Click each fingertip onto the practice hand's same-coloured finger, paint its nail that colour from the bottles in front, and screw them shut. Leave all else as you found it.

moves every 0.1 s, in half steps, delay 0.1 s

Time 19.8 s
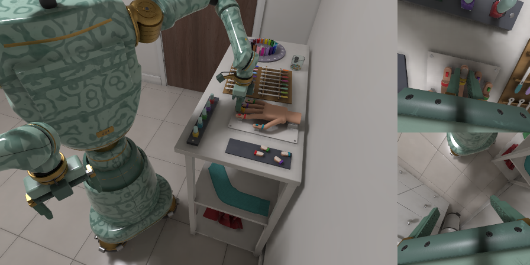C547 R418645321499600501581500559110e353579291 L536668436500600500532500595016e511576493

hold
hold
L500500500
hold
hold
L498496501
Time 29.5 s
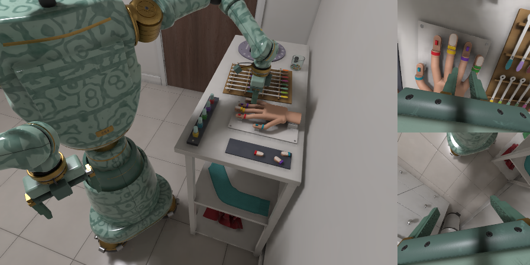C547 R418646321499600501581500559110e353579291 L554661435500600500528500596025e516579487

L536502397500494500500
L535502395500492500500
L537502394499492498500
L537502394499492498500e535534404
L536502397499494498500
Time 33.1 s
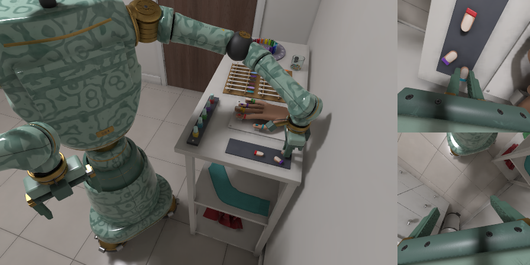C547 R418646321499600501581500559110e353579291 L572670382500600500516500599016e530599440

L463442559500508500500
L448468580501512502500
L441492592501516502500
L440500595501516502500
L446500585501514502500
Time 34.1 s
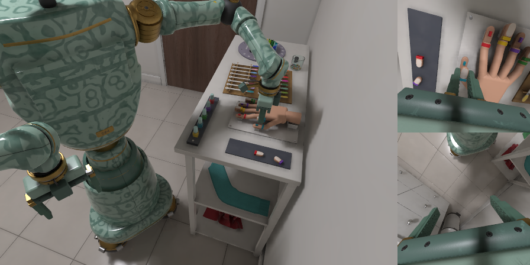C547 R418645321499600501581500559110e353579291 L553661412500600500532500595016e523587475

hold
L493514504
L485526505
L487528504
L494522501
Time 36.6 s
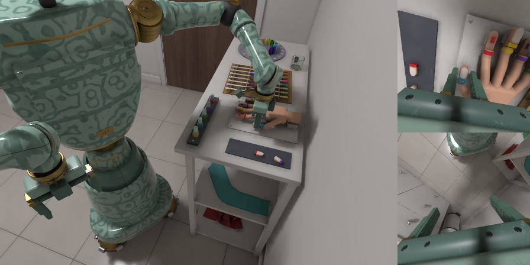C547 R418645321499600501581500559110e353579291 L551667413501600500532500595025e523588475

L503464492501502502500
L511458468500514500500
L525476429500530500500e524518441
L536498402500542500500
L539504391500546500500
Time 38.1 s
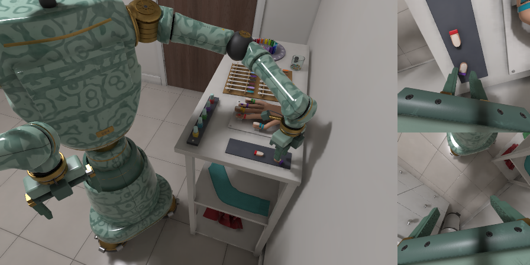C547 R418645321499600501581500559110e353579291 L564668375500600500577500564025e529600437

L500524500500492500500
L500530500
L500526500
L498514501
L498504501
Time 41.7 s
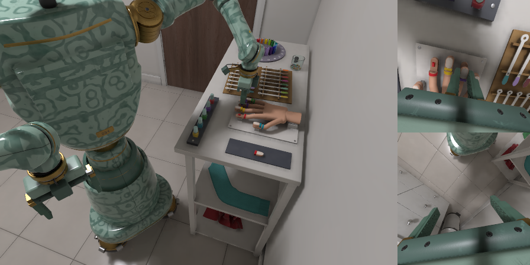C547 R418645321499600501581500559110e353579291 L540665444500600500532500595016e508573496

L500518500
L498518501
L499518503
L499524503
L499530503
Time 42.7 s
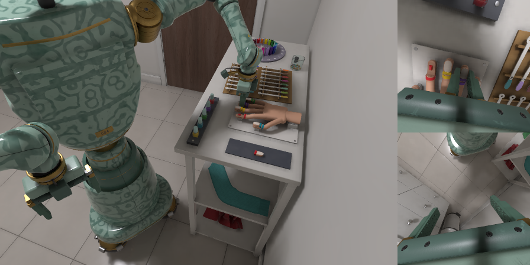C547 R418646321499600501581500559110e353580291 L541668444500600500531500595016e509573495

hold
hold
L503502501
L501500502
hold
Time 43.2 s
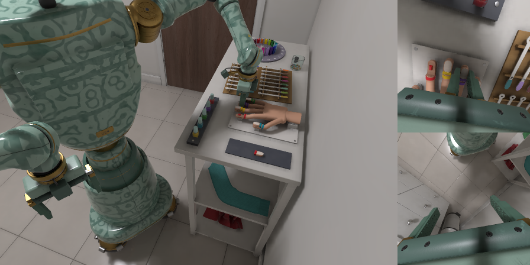C547 R418645321499600501581500559110e353579291 L541668444500600500531500595016e509573495

L501496502
L501494502
hold
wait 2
L501492502499500498510
L501492502499500498509
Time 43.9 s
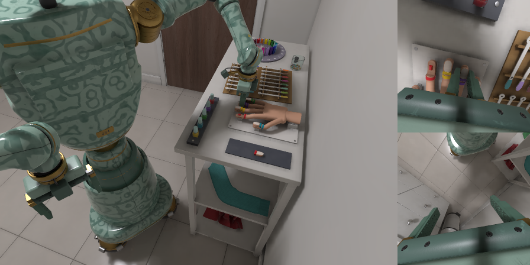C547 R418645321499600501581500559110e353579291 L541668444500600500531500595022e508573495

hold
hold
L499494498
L500472496
L501458479
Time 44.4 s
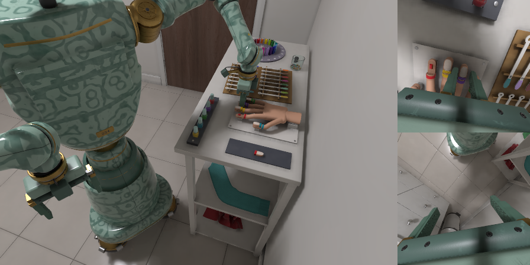C547 R418645321499600501581500559110e353579291 L541666444501600500531500595025e508572496

L507470443500502500500
L513490406501504502500
L516500389
L515502387500504500500
L513502388
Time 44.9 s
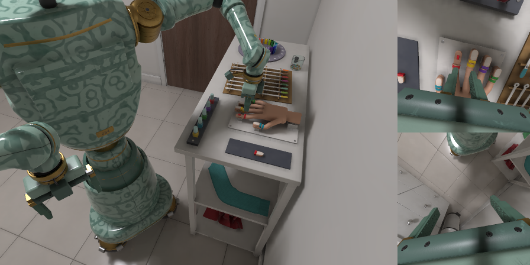C547 R418646321499600501581500559110e353579291 L544661424500600500533500594025e518581484

L513502388499504498500
L515502387
L515502387499504498500e534538407
L514504390500504500500e528536399
L513510402499504498500e519532408
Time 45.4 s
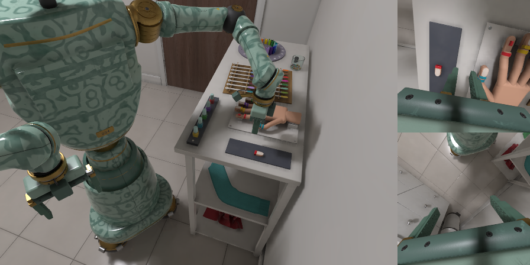C547 R418645321499600500581500559110e353579291 L547662395500600500536500593025e528594460

L507530434
L505538466499502498500
L502526490
hold
L499500503
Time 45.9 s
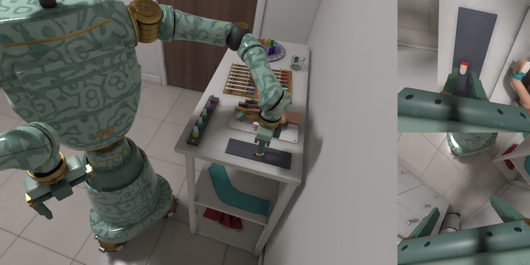C547 R418645321499600501581500559110e353579291 L549668382500600500538500592025e529599450

hold
L499504503
L498516501500498500500
L496526502500496500500
L498530501
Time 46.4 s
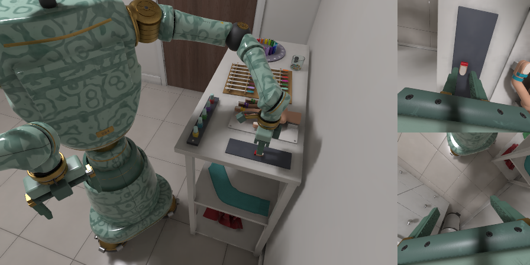C547 R418645321499600501581500559110e353579291 L549670382500600500537500593025e529600450

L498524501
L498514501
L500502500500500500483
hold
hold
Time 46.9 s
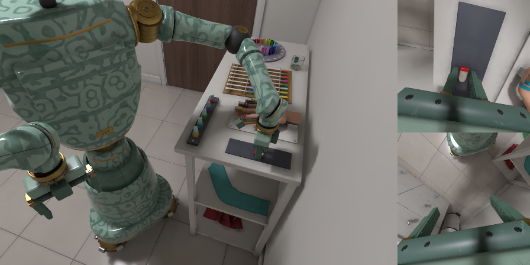C547 R418645321499600501581500559110e353579291 L549675382500600500536500593016e529601450

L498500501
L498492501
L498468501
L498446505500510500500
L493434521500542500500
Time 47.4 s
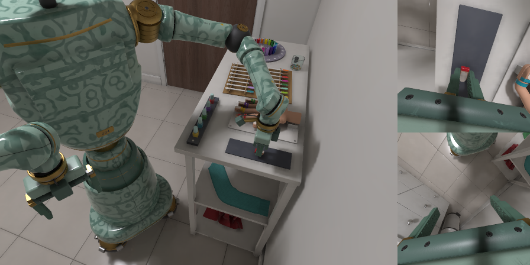C547 R418645321499600501581500559110e353579291 L548669383500600500539500592017e529599451

L488440539500574500500
L484464553501598502500
L480488559503612501500
L480498562503616501500
L480500562503618501500
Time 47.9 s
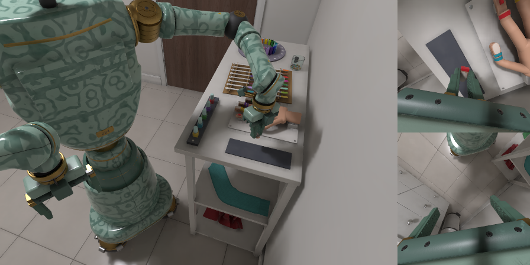C547 R418646321499600501581500559110e353579291 L544661396501600500595499531016e527593465

L480500562501618502500
L479500560501618502500
L480498562501618502500
L480498562502618499500
L480500562502618499500
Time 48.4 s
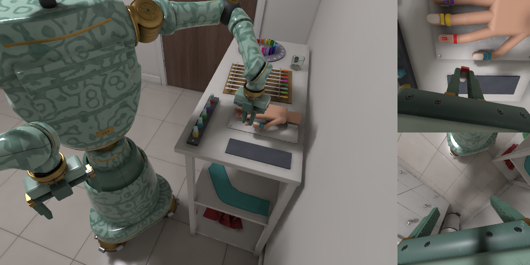C547 R418645321499600501581500559110e353579291 L539661412500600500573500432016e521585479

L479500560501618502500
L479500560501618502500
L481498556501612502500e472468538
L484498548500592500500
L490498534500566500500
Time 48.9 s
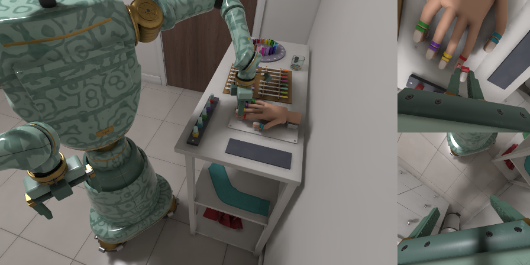C547 R418645321499600501581500559110e353579291 L534661426500600499484500401016e514576489

L494500519502536499500
hold
hold
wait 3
L499500498
hold
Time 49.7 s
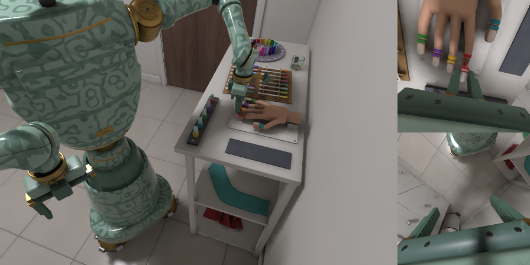C547 R418645321499600501581500559110e353579291 L534661428501600500469500405016e513575491

hold
L507512496
L515524495
L513528496501498502500
L507522496
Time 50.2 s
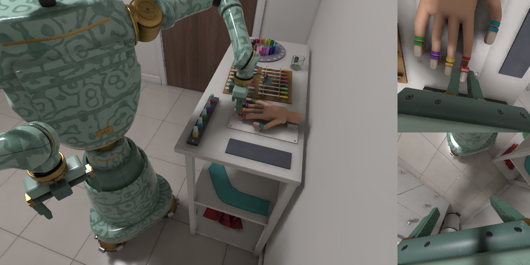C547 R418645321499600501581500559110e353579291 L535664427500600500469500405016e515577488

L502518499
L500516500
L500518500
L500520500
L500526500
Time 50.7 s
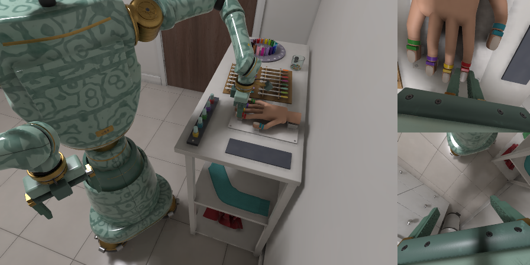C547 R418645321499600501581500559110e353579291 L536668427500600501470501405016e516578487

L500532500
hold
L504502500
hold
hold
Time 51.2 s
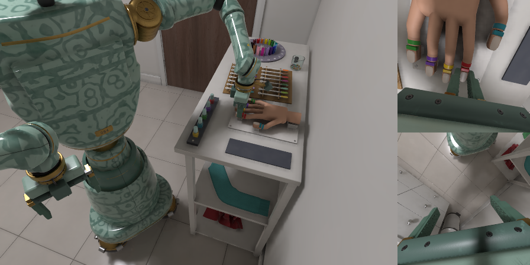C547 R418646321499600501581500559110e353579291 L536668427499600500470500405016e516578487

hold
hold
hold
L502500499
L500500500
L498498501
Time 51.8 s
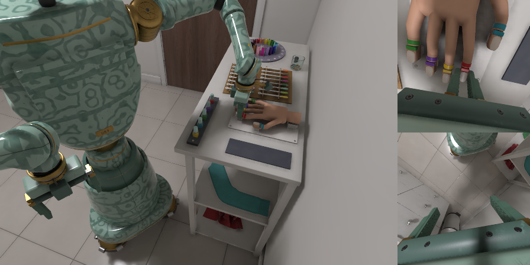C547 R418645321499600501581500559110e353579291 L536668427500600500470500405016e516578487

hold
L498494501
L500494500499500498500
hold
hold
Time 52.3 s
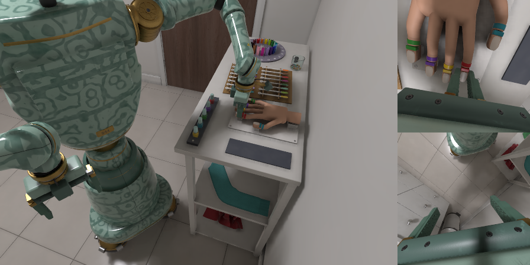C547 R418645321499600501581500559110e353579291 L536668427500600500470500405016e516578488

hold
L500494500500500500510
L498494501500500500509
L499496503
hold
hold
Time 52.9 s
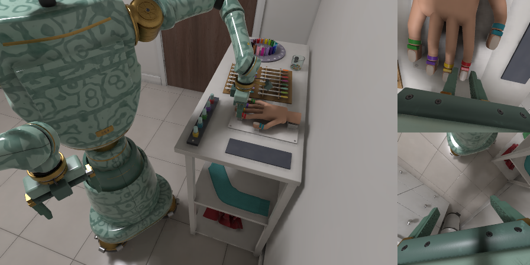C547 R418645321499600501581500559110e353579291 L536667427500600500470500405025e516578488

hold
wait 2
R500498500 L498498501
R500488500e499484503 L498488501e500486500
R498474501e499464507 L500472500499500498500e500470500
R498458501e496448511 L500458500e500458500
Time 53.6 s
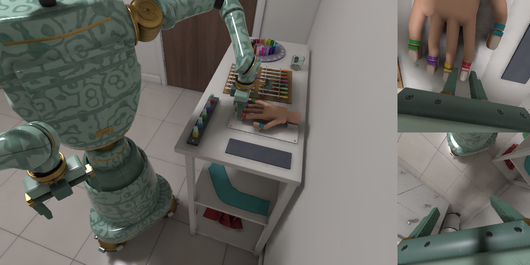C547 R418644321499600501581500559110e353576292 L536666427500600500470500405025e516575488

R499448503e496442511 L498448501e498454501
R499444503e496442511 L498446501e497454504
R500450500e496446511 L500450500e497458504
R500452500e496446511 L500452500e498458501
R498454501e496446511 L500452500e498458501
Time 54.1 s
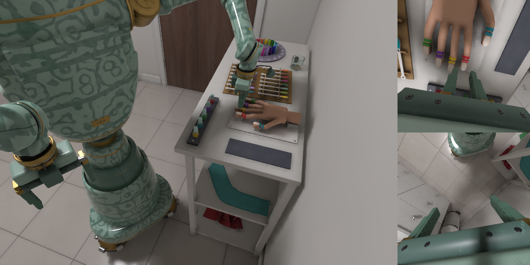C547 R418631321499600501581500559110e352561295 L536652427501600499470500405025e515563489

R498454501e496448509 L500454500e498460501
R500460500e497454508 L500460500e498466501
R500460500e497454508 L498462501e498466501
R500458500e497450508 L500458500e498464501
R500464500e499454507 L498464501e500466500
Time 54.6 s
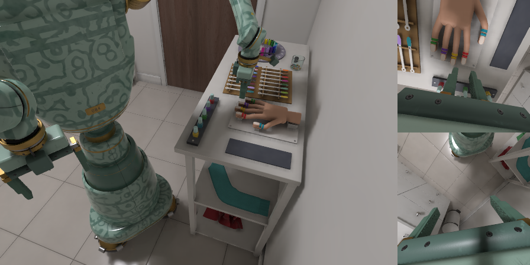C547 R418619321499600501581500559110e351548297 L536641427501600500469500405025e515553489

R500478500e501466506 L498476501e501476497
Re501482502 Le501490497
hold
L500500500501500502500
hold
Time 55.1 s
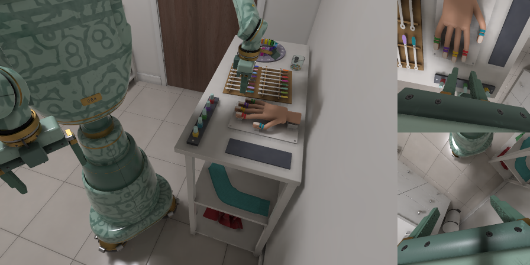C547 R418616321499600501581500559110e352543298 L536638427500600500470500405025e515550489

hold
L485508514500518500503
L470522529500540500500
L454536546500562500500
L443544556500578500500
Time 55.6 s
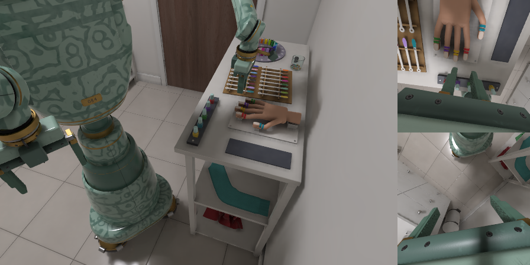C547 R418616321499600501581500559110e352543298 L532641431500600500452500412028e513547491

L436550564500588500500
L434550564500590500500
L434550564500590500500
L437548561501586502500
L447540551501570502500
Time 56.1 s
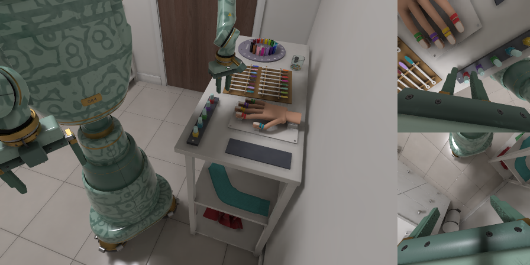C547 R418616321499600501581500559110e352543298 L516654447501600500404501472028e512542493

L461530538500552500500
L479516520500528500500
L492504506500510500500
hold
hold
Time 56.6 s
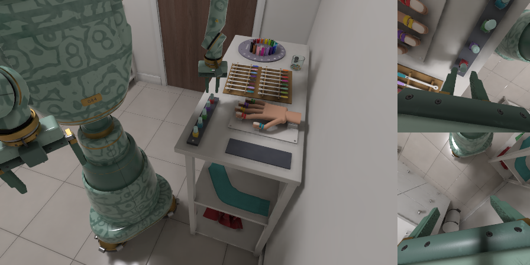C547 R418616321499600501581500559110e351543298 L509659454500600500400500504028e512543493

L502514499
L502528499
L500536500
L500532500
L500520500
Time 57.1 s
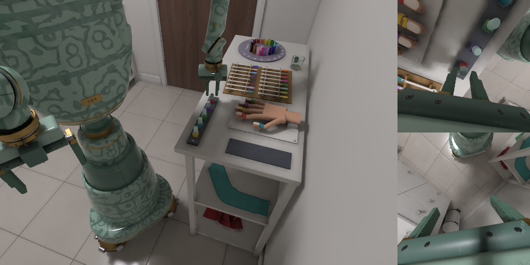C547 R418616321499600501581500559110e352543298 L509665454500600500400500503028e513549492

L500506500502500499479
hold
hold
hold
L500500500500492500500
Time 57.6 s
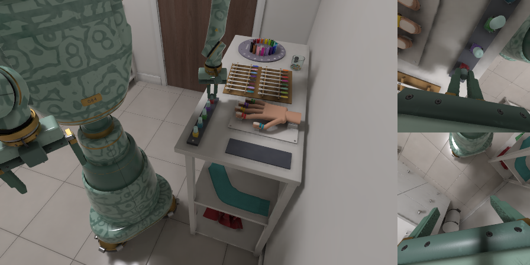C547 R418616321499600501581500559110e352543298 L509667454500600501400500503015e513550492

L500500500498452501500
L500498500498410501500
L500498500499386498500
L500498500499380498500
L500498500499380498500
